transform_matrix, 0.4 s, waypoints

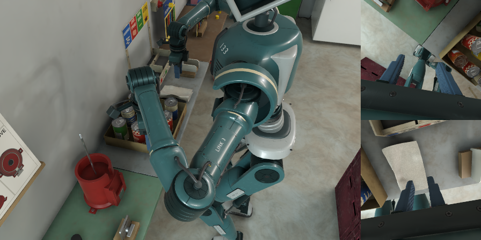R 340 -214 898, 1 0 -100, -4 -100 0, 26. L 294 297 1045, 1 0 -100, 40 -92 0, 61. Base. Camera 50 829 1692, 19 -68 -71, -97 -24 -3
right matrix: 0.999 -0.036 0.009 0.340 -0.036 -0.999 0.003 -0.214 0.008 -0.004 -1.000 0.898; gripper: 0.026
left matrix: 0.917 0.398 0.010 0.294 0.398 -0.917 0.002 0.297 0.010 0.002 -1.000 1.045; gripper: 0.061
base: 0.000 0.000 0.000

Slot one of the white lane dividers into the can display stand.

right matrix: 0.999 -0.044 0.008 0.323 -0.044 -0.999 0.006 -0.344 0.007 -0.007 -1.000 0.894
left matrix: 0.917 0.399 0.010 0.294 0.399 -0.917 0.003 0.297 0.010 0.001 -1.000 1.045
